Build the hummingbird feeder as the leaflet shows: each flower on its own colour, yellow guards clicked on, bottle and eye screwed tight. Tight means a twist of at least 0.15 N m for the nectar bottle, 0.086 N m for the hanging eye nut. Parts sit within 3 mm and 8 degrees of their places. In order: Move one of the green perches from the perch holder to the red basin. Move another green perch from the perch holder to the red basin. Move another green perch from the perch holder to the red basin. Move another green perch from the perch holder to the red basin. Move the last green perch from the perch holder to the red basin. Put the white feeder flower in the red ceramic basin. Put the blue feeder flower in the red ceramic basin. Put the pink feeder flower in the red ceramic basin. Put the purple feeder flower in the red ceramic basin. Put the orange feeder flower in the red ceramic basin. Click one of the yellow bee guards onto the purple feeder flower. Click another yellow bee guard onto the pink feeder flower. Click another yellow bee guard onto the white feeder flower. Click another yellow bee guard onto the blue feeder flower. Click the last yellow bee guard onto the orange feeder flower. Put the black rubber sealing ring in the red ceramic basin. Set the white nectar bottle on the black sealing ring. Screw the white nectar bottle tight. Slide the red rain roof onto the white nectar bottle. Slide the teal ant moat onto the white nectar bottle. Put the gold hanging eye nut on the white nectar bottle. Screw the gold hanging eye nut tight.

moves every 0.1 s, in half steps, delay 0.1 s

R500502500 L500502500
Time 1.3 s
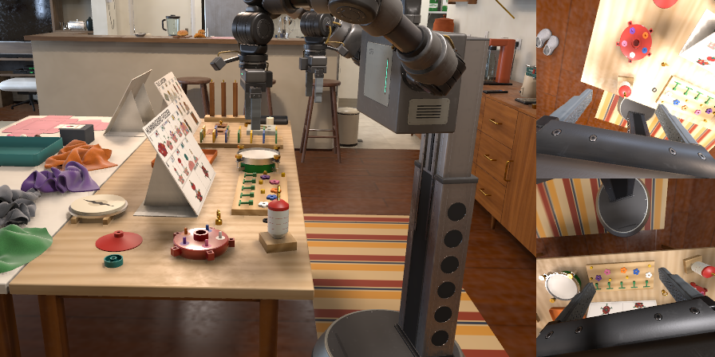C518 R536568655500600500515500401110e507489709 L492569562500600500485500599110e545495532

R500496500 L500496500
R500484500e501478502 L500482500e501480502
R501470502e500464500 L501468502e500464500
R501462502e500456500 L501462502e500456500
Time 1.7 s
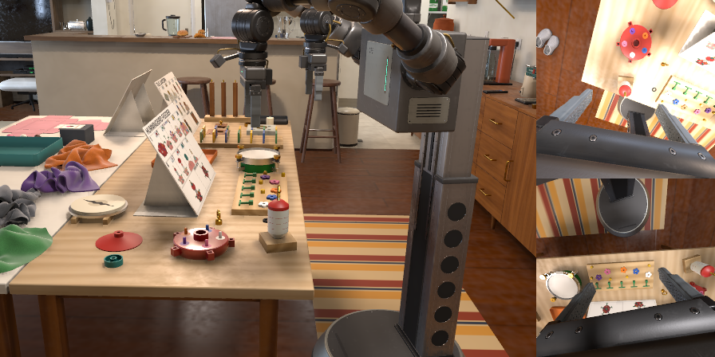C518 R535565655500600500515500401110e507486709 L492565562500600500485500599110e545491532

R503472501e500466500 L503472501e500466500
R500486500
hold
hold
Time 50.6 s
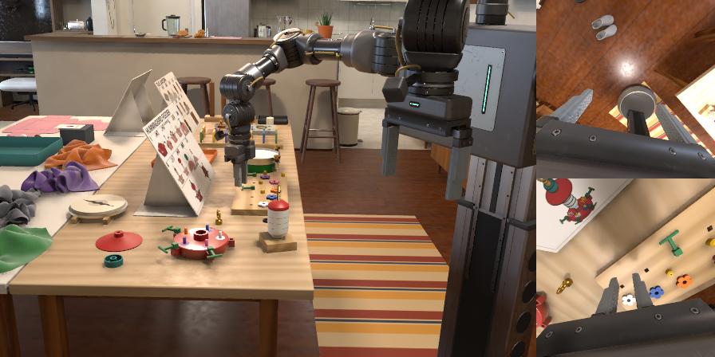C518 R483633645504600498539500592025e524535683 L555561427500600500447500585110e615486422

R517504633500470500500
R517504633501470497500e549504530
R518504630501470497500e541508525 Le503512494
R519508627500472500500
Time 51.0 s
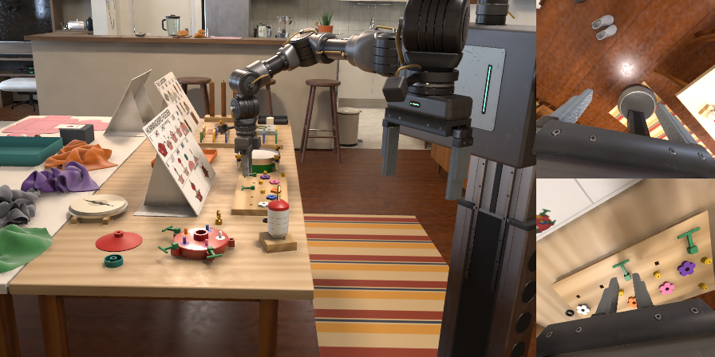C518 R487632672505600499518500598025e536535690 L555561427500600500447500585110e615486422

R516510622500476500500
R514516607502484499500
R509522582502490499500
R505530550
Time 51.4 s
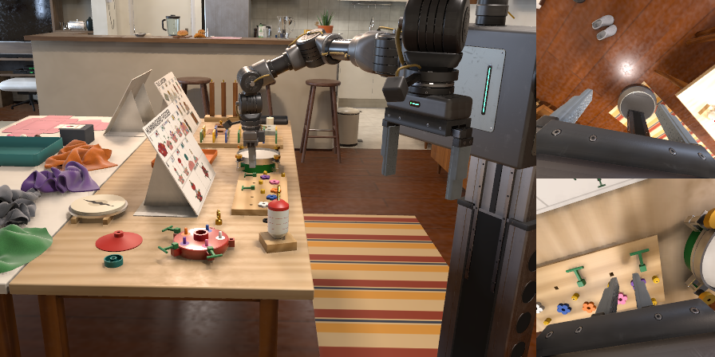C518 R490633692505600500504500600025e539535692 L555561427500600500447500585110e615486422

R500532521
R498526505
R499518503
hold
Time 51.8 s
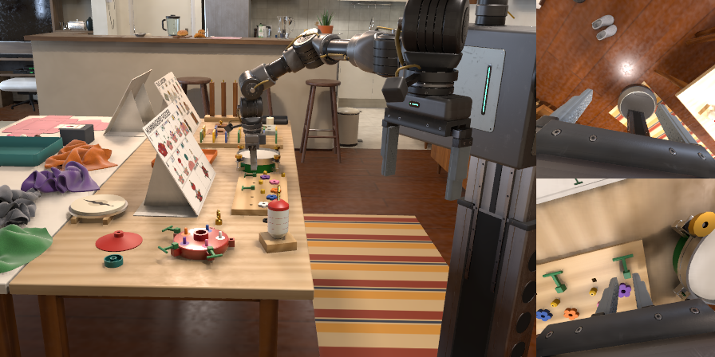C518 R490638698505600500502500600025e536536690 L555561427500600500447500585110e615486422

R499508503
hold
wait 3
R497510504
hold
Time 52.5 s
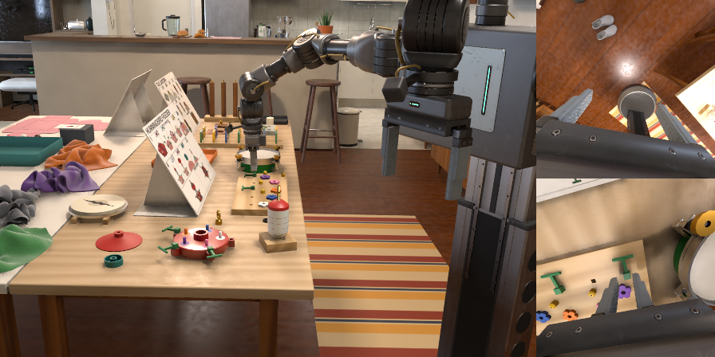C518 R490638698505600500502499600025e536536690 L555561427500600500447500585110e615486422

hold
hold
hold
R496518505497500499500
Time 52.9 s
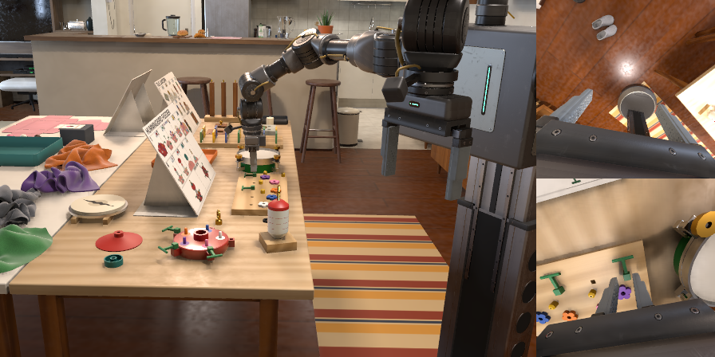C518 R490639698505600501502499600025e536536690 L555561427500600500447500585110e615486422

R493528508
R495534507
R498532505500500500500
R499522503
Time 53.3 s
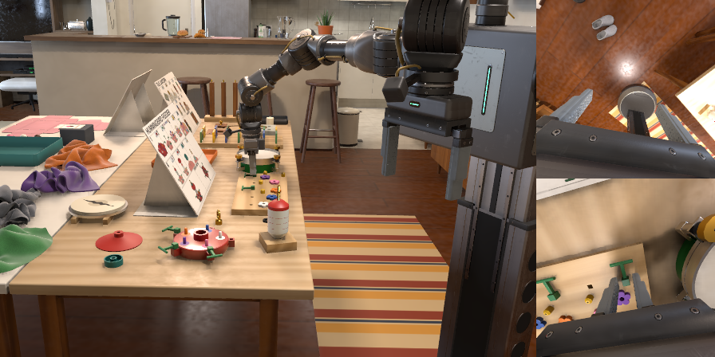C518 R490643699506600500502500600025e532537688 L555561427500600500447500585110e615486422

hold
hold
R499508503500500500475
R497508504
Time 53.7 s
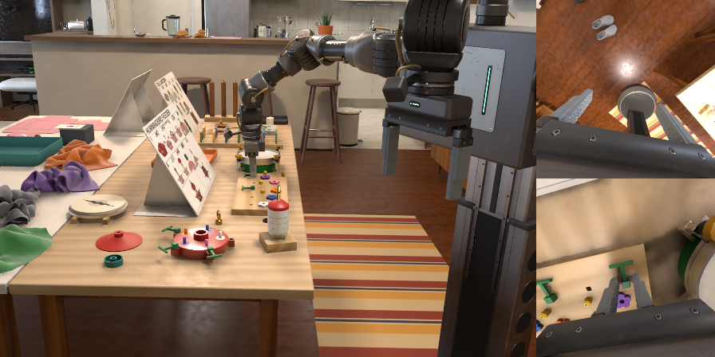C518 R490644699505600500502500600025e532537688 L555561427500600500447500585110e615486422

hold
hold
hold
hold
R499492503
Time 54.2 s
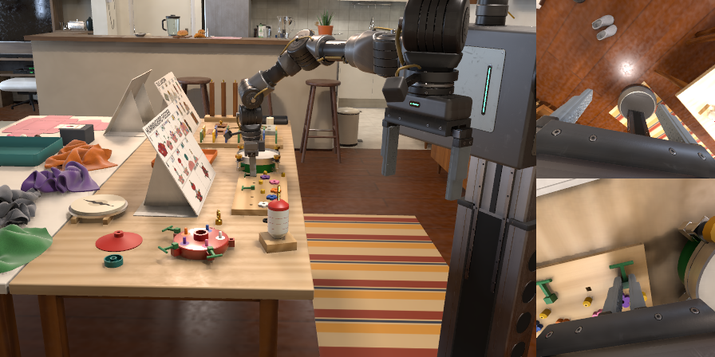C518 R490644699505600500502500600012e532537688 L555561427500600500447500585110e615486422

R498476501
R497456499498502501500
R494446490498506501500
R489450456500518500500
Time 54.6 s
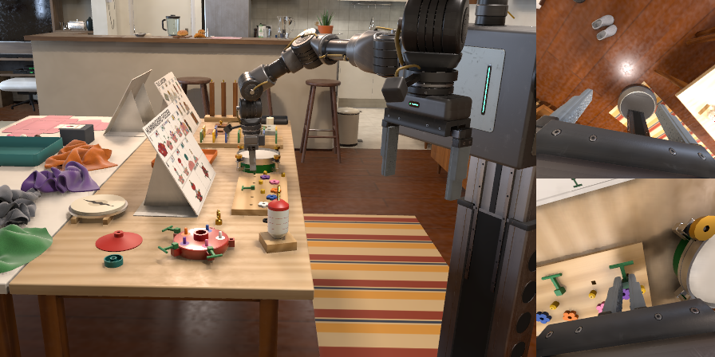C518 R489637698505600500502500600012e535536690 L555561427500600500447500585110e615486422

R481462421499532498500
R474478393499544498500
R472490380498554501500
R472500376500556500500
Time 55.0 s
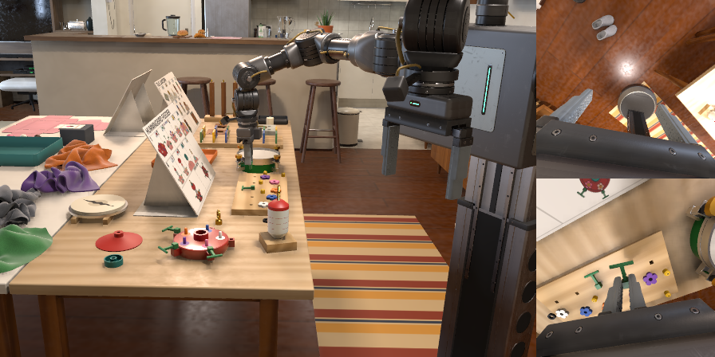C518 R485629678504600499531500595012e536535690 L555561427500600500447500585110e615486422

R473502375498558501500
R474504377498558501500
R474504377499558503500
R473504378500556500500e422492443
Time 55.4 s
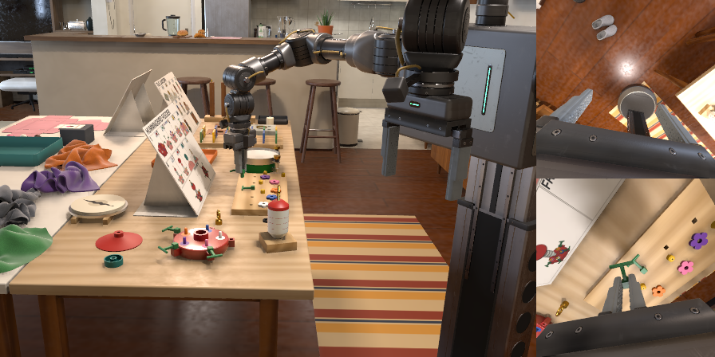C518 R479628652502600498566500575012e526535684 L555561427500600500447500585110e615486422

R473504375500558500500
R473502375500558500500
R474504377500558500500
R473504378500558500500
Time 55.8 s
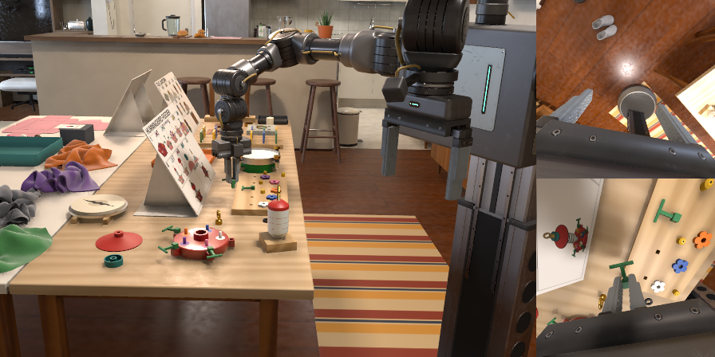C518 R475628630501600498588500547012e515534674 L555561427500600500447500585110e615486422

R475504378500558500500e420494394
R475502378501556502500e425498386
R474500377501556502500e429500377
R477506382502552499500
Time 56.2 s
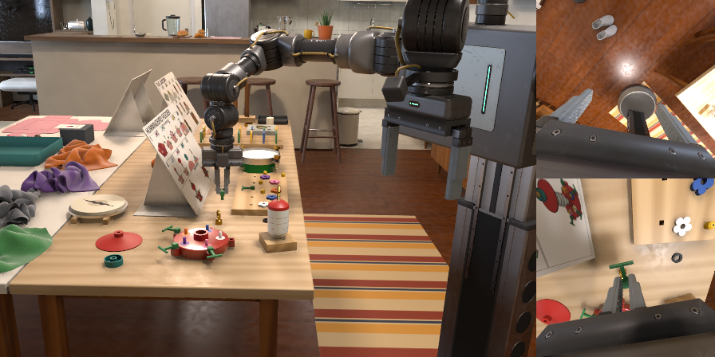C518 R469629604500600499600500509012e501534657 L555561427500600500447500585110e615486422

R478508391500546500500
R482524411500534500500
R486536439500520500500
R493538472
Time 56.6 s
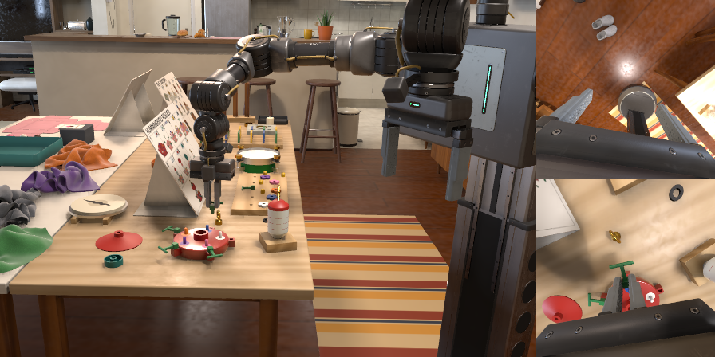C518 R465632582500600500598500479012e492538634 L555561427500600500447500585110e615486422

R498532492498502501500
R501522502
R502512503
hold
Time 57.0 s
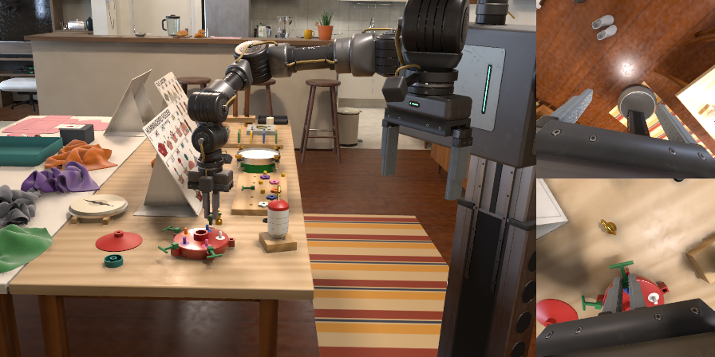C518 R465637581500600500598500478012e491541632 L555561427500600500447500585110e615486422

R499504503
hold
hold
hold
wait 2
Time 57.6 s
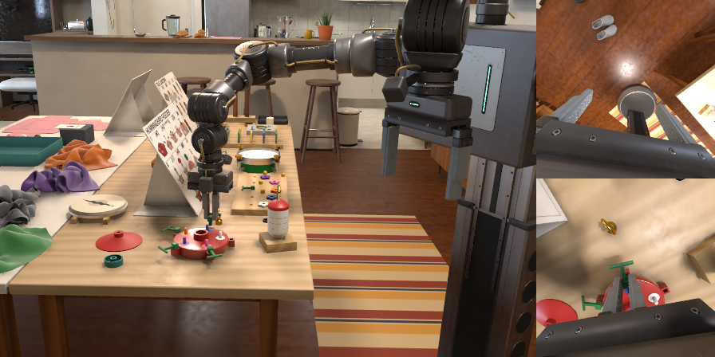C518 R465637581500600500598500478012e491541632 L555561427500600500447500585110e615486422

R502500503
hold
R502500503
hold
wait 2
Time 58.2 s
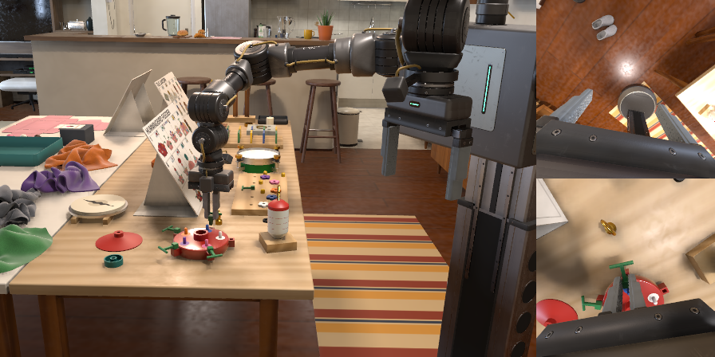C518 R465637581500600500598500478012e491541632 L555561427500600500447500585110e615486422

R498508501
R498512501
R500514500
R501512502
R501512502
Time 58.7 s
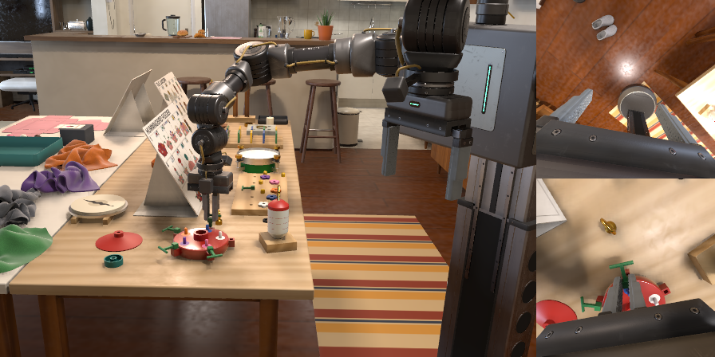C518 R465639580500600500598500478012e491542631 L555561427500600500447500585110e615486422

R501510502
R501508502
hold
hold
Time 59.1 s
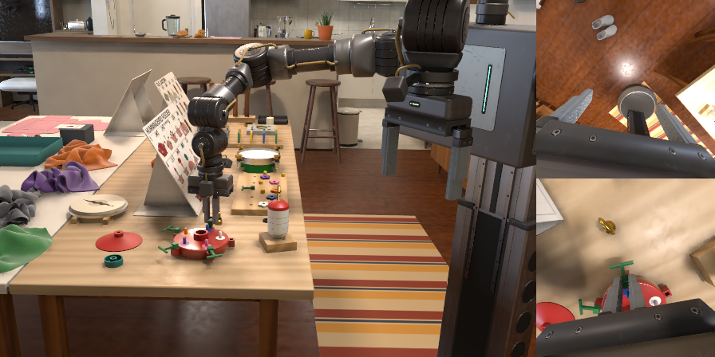C518 R465640580500600500598500478012e491543631 L555561427500600500447500585110e615486422

R499502503
hold
R499504503
R501510502
R501514502
R501516502
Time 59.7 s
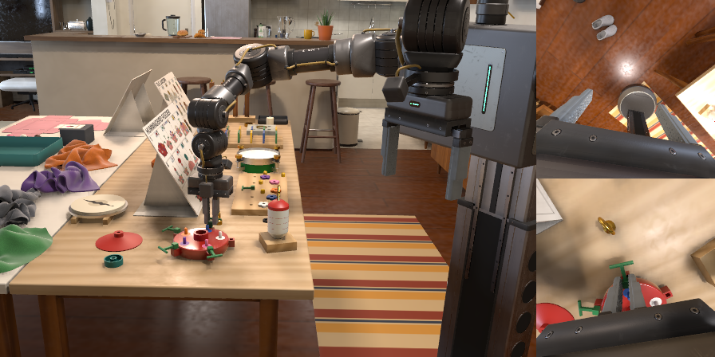C518 R465641580500600500598500478012e491543631 L555561427500600500447500585110e615486422

R499512503500500500514
R499508503500500500508
hold
hold
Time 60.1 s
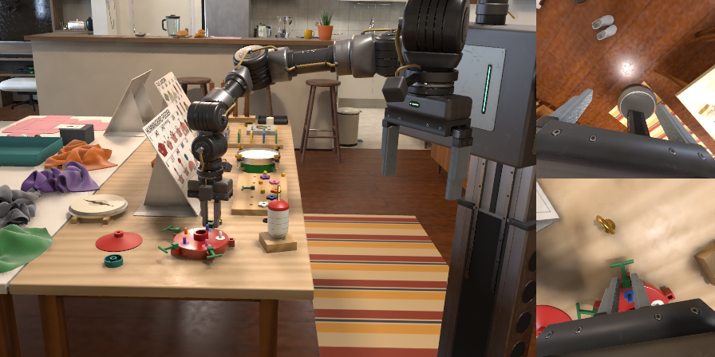C518 R464643580500600500598500478020e491544630 L555561427500600500447500585110e615486422

R502494503
R502480503
R501466511500502500505
R506458522500504500500
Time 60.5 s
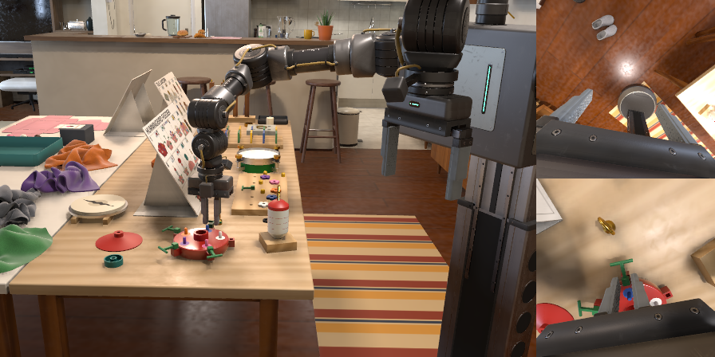C518 R465639581500600500598500478020e491542632 L555561427500600500447500585110e615486422

R513462548500516500500e504472528
R523476581500534500500e513478552
R529490610501550497500e528486574
R532498622501558497500e535492579
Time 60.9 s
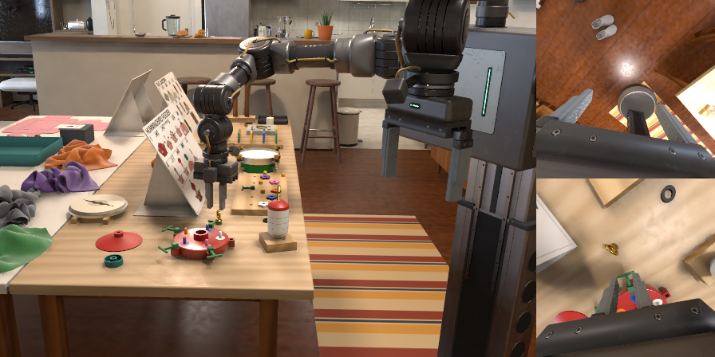C518 R469632595500600500591500458025e496538646 L555561427500600500447500585110e615486422

R535504627501562497500e540494579
R536504626502562499500
R535502625503562498500
R537502628503564496500
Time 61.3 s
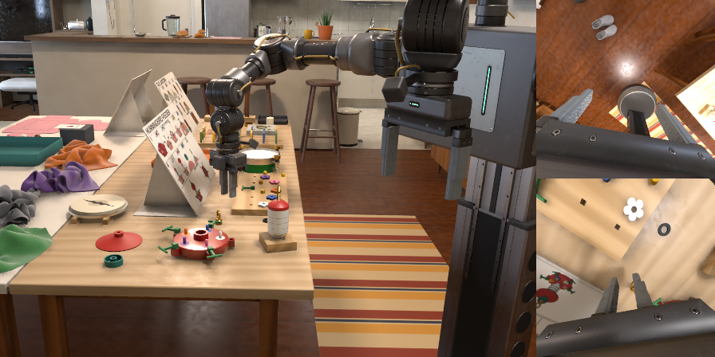C518 R476632621501600502564500423025e508537666 L555561427500600500447500585110e615486422

R536504626501564497500
R536504629501564497500
R535506627501562497500
R534508621501560497500
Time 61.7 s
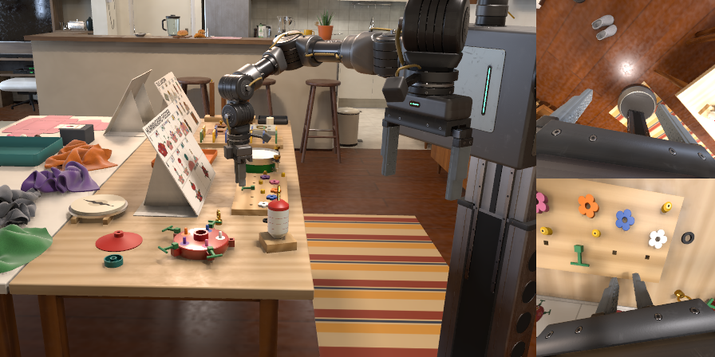C518 R483633646504600501524500403025e523536681 L555561427500600500447500585110e615486422

R528512603499548498500
R524518588499532498500
R517524559499516498500
R509530532
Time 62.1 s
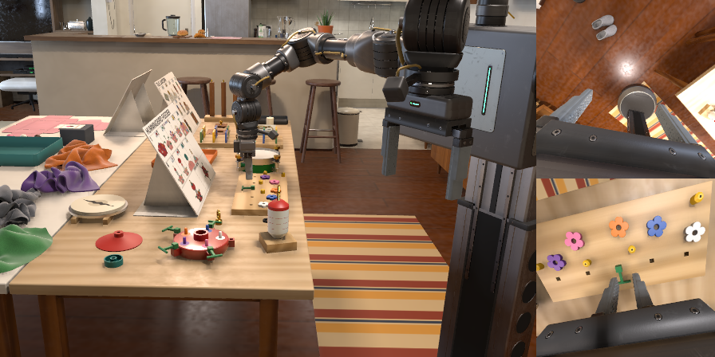C518 R488635664505600500499500400025e532534688 L555561427500600500447500585110e615486422

R501526511
R499518503
R500510500
hold
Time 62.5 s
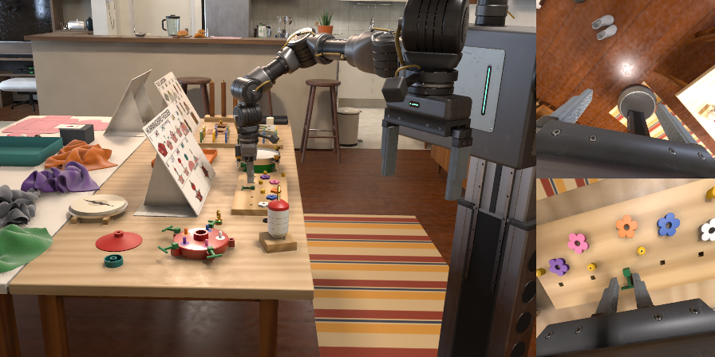C518 R488638665505600500498500400025e531535687 L555561427500600500447500585110e615486422

hold
hold
hold
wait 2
R499506503
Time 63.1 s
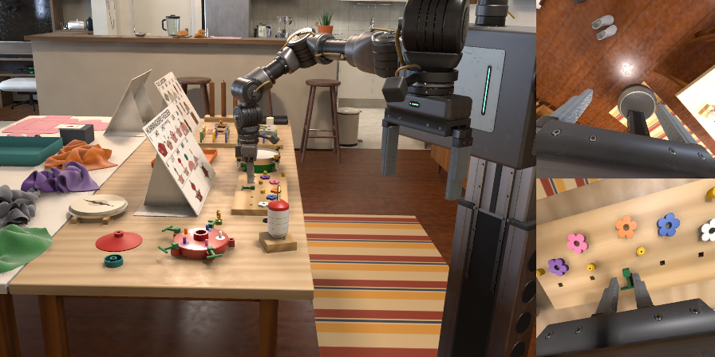C518 R489638665505600500498500400025e531535687 L555561427500600500447500585110e615486422

hold
R498506501
hold
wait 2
R504516500500502500500
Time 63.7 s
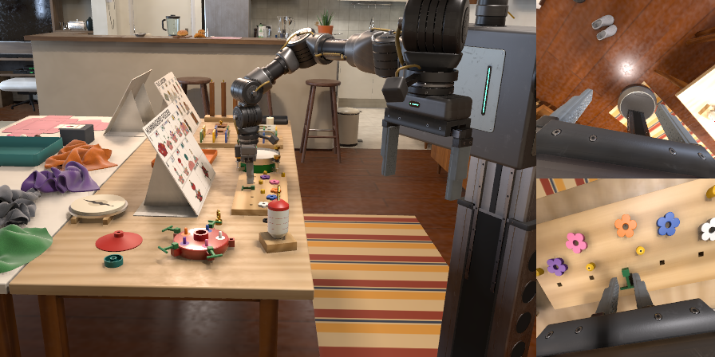C518 R488639665505600500498500400025e530535687 L555561427500600500447500585110e615486422

R508528498
R508532498
R503528501
R501520502
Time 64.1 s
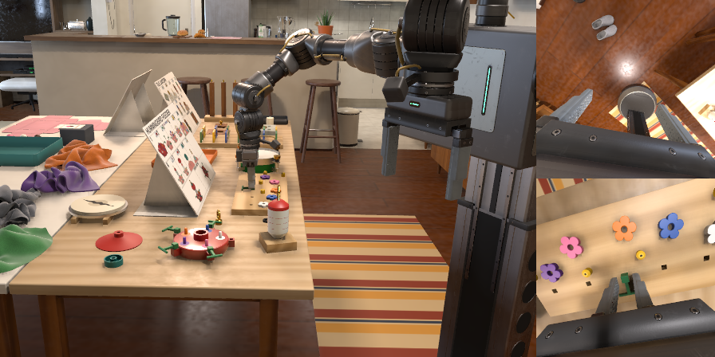C518 R489643664505600500498500400025e529536686 L555561427500600500447500585110e615486422

hold
R499504503
R499504503500500500475
R499504503
hold
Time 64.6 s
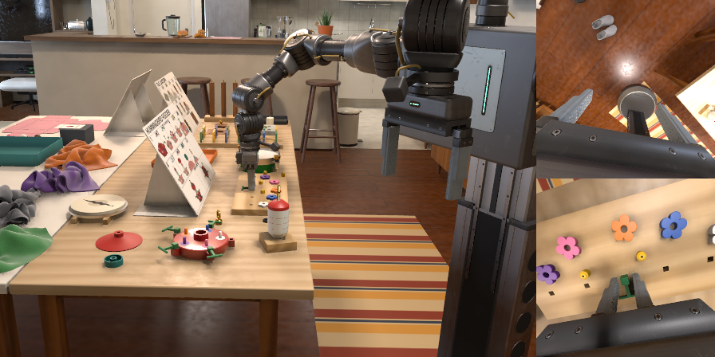C518 R490644664505600500498500400023e528536685 L555561427500600500447500585110e615486422

hold
hold
hold
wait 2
R499490503
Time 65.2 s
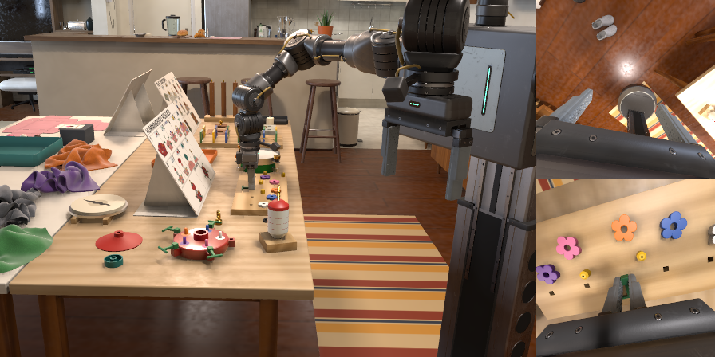C518 R490644664505600500498500400012e528536686 L555561427500600500447500585110e615486422

R498472501
R498454497500496500500
R497444486500486500500
R494450460500462500500
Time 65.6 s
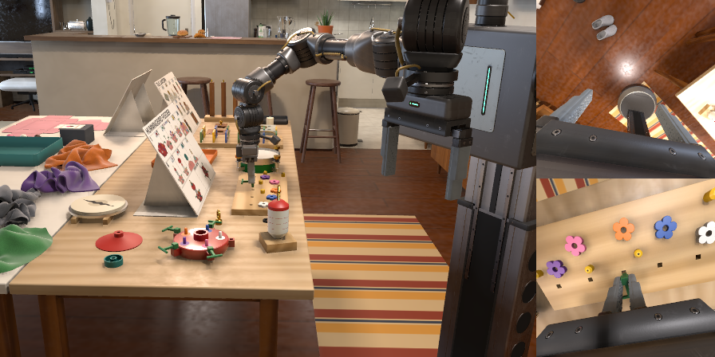C518 R489635662505600500502500400012e532534688 L555561427500600500447500585110e615486422

R492464433500440500500
R492482420500426500500
R491492418500420500500
R492500420497420499500e441506455
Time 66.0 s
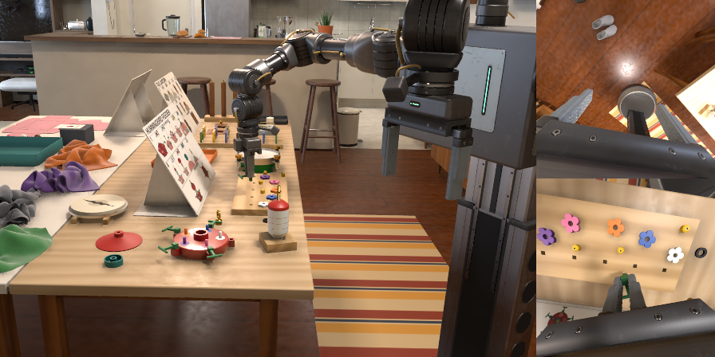C518 R487629647503600503548501412012e526535684 L555561427500600500447500585110e615486422

R493502422497420499500e439504452
R493502422498422501500e438502447
R492502420498420501500
R493504422498422501500
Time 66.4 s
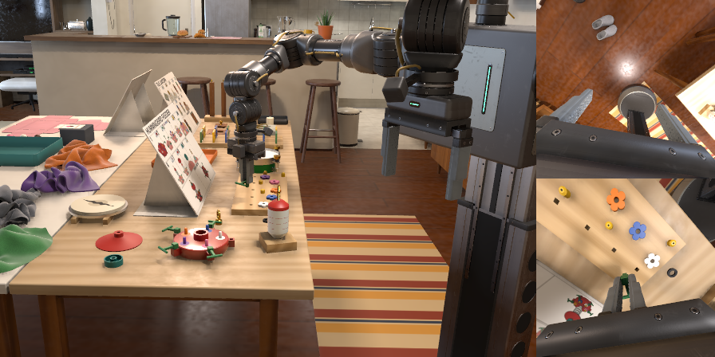C518 R486629631501600503588500452012e517536676 L555561427500600500447500585110e615486422

R494504421497422499500
R493504419497420499500
R492504420498420501500
R493504422498422501500e441500419
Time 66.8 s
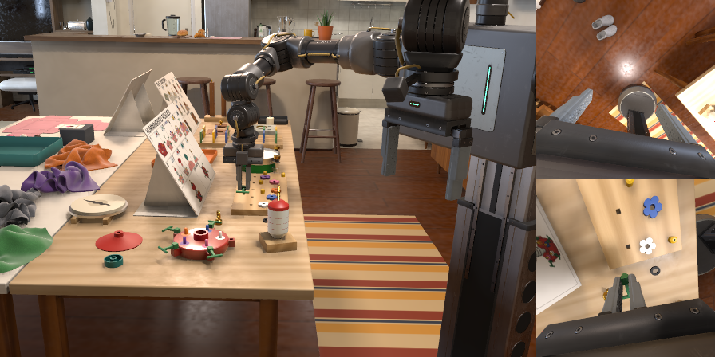C518 R484629614500600503600500506012e508537666 L555561427500600500447500585110e615486422

R493502419497420499500e442498413
R493502419497420499500e445498410
R493504419497420499500e448498408
R493502422497422499500
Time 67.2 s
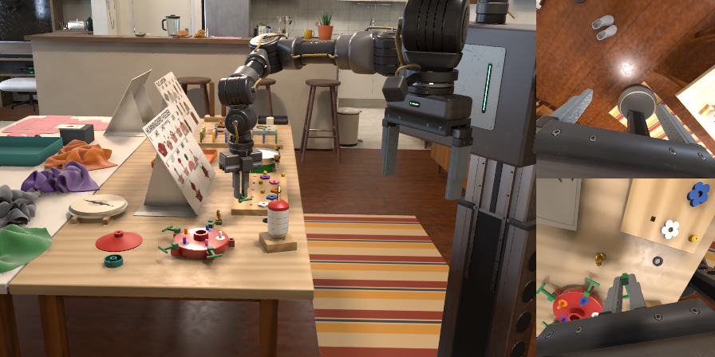C518 R483629597499600501581500559012e499537653 L555561427500600500447500585110e615486422

R493502422497420499500
R492502420498420501500
R493502419500420500500
R493504419500422500500
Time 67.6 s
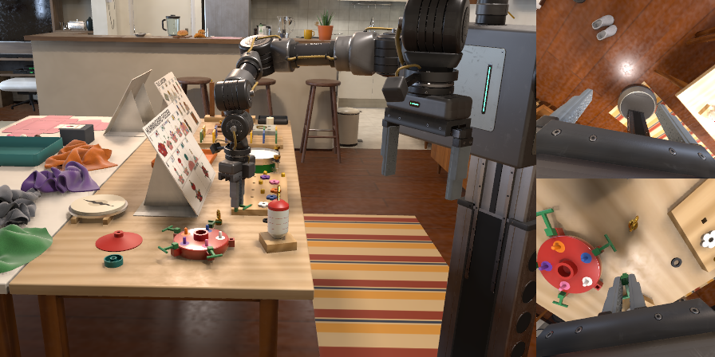C518 R481629580499600500537500593012e493537638 L555561427500600500447500585110e615486422

R494508416499424498500e470496386
R496522427499440498500e478500395
R496534440498460501500
R499540469498480501500
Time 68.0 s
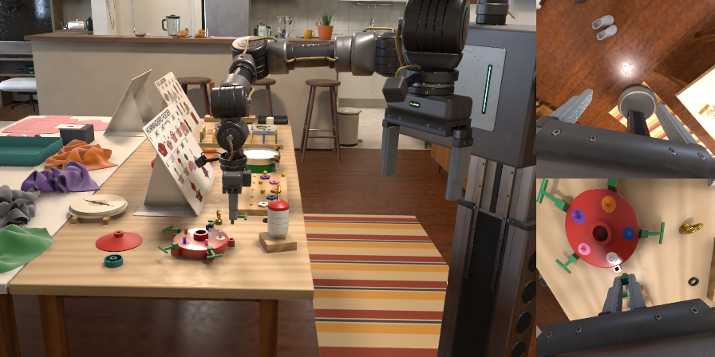C518 R480633564500600500494500600012e489538622 L555561427500600500447500585110e615486422

R499534489
R499522503
R500512504
hold
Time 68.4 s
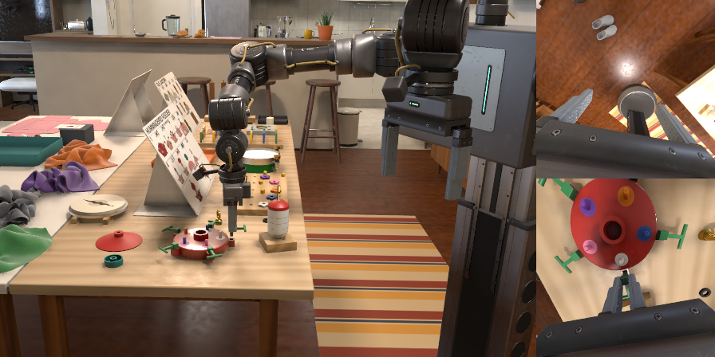C518 R480637563500600500491500600012e489541620 L555561427500600500447500585110e615486422

hold
hold
hold
hold
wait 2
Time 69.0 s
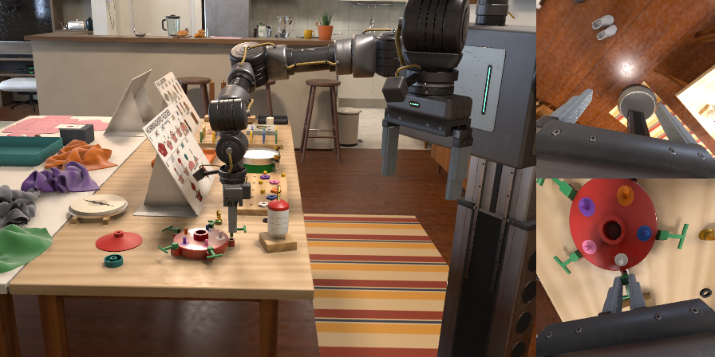C518 R480638563500600500491500600012e489541620 L555561427500600500447500585110e615486422

R502500503
hold
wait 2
R499506503
R500510500
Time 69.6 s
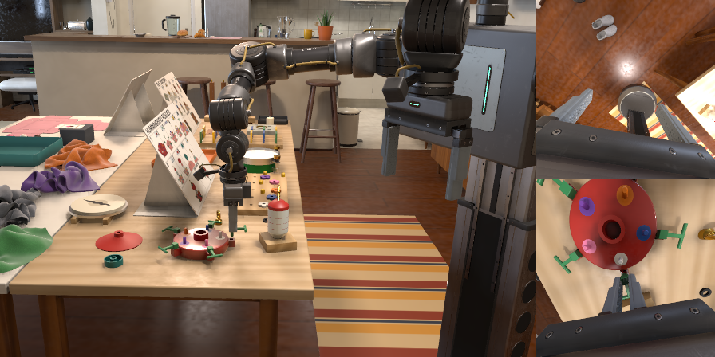C518 R480637563500600500491500600012e489541620 L555561427500600500447500585110e615486422

R501512502
R501510502
R501510502
R501510502
